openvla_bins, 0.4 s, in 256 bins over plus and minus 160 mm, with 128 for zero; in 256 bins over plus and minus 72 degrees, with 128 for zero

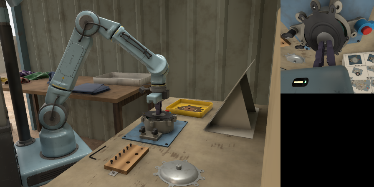R 82 76 978, 5 97 23, 46 -23 86, 8. Base. Camera 405, -4 -97 -24

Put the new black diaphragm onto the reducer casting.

128 134 129 128 128 128 22 128 128 128
